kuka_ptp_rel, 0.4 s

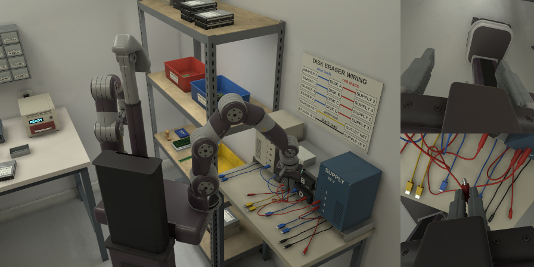R joints 66 2 24 110 15 37 -68, 232 -494 172, 19 -7 -98, -17 -99 3, 9. L joints 15 0 0 126 0 54 -15, 322 258 241, 0 0 -100, 0 -100 0, 94. Torso joints 653. Base. Camera -995 -553 1138, 81 29 -51, 31 -95 -4

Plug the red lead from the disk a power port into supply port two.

R: PTP_REL {A1 8.68, A2 8.95, A3 -0.90, A4 -9.67, A5 5.72, A6 -3.73, A7 11.32}
R: GRIP(0.0)
L: PTP_REL {A1 0.04, A2 0.02, A3 0.01, A4 -0.01, A5 0.01, A6 -0.01, A7 -0.05}
